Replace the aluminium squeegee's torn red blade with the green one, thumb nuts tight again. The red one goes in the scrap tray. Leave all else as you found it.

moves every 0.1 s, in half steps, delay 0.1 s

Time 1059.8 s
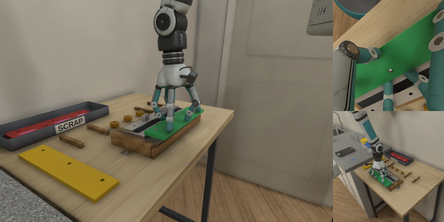C519 R508546385510599494415512551055t500468646i600467640m522530646r477530646l411471645e534390369

R504514498t500520491m489487494r510488494
R503498499
hold
hold
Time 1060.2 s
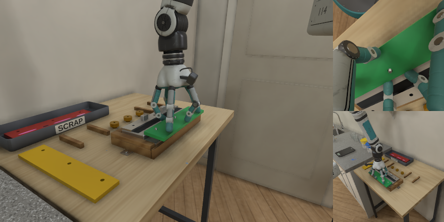C519 R508546385510599494415511551053t500467646i600467640m521529645r479529645l411471645e534390369

Rm492486495r507488496
hold
R503496499m493486495r506487496
R503498499t500513495m496490497r504491497
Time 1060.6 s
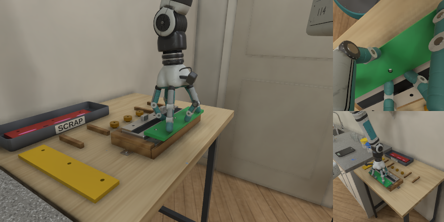C519 R508546385510599494415512551053t500467646i600467640m520529645r479529645l411471645e534390369

Rt500503499m499498499r501498499
R503498499t500499500m500501500r500501500
Rm500501500
Rt500499500m500501500r500501500
Rt500496500i502499498m502502500r498502500l496499498
